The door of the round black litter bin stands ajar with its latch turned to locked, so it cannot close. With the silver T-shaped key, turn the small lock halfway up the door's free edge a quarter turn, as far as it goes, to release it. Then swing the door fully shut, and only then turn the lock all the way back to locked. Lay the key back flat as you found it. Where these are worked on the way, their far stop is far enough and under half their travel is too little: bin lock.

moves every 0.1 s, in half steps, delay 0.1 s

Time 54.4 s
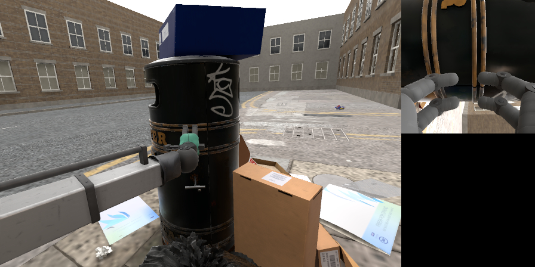C514 R488552444502502600500400502024t518480631i518520631m482520630r482480631e470551365

R515490514505512481500
R525484522506520468500
R532478525506526456500
R538476524504534449500
R539474518501542443500
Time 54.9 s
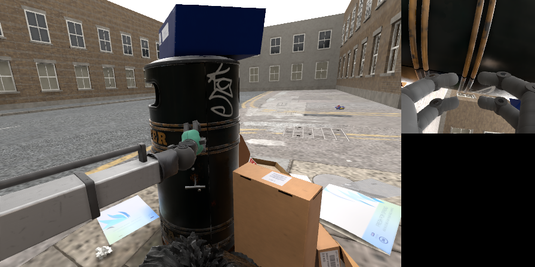C514 R497548450522494597467406501024t518480631i518520631m482520630r482480631e466551372

R537488511488546442500
R531508505472548442500
R524524497460548445500
R518534491450544448500
R513538487445540456500
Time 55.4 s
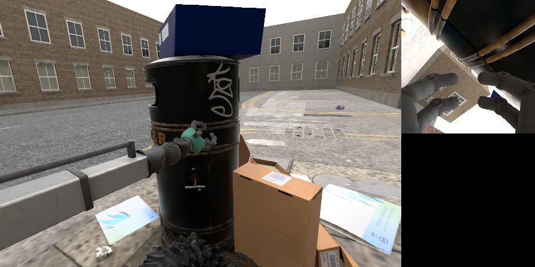C514 R505550450555497584435436540024t518480631i518520631m482520630r482480631e457551378

R509538483445536463500
R504542484441530468500
R502546485439526472500
R492554491435518481500
R484566496430512488500
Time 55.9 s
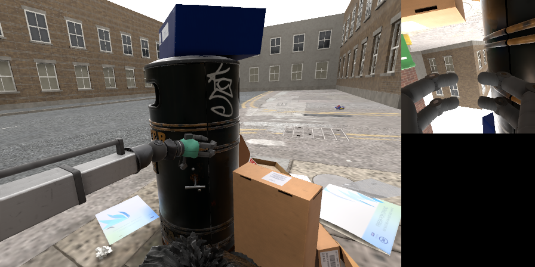C514 R507562445578516561440493580023t518480631i518520631m482520630r482480631e446552386

R479570503427504495500
R476572510427498499500
R472568515428492501500
R470568520429488503500
R468564529429484506500
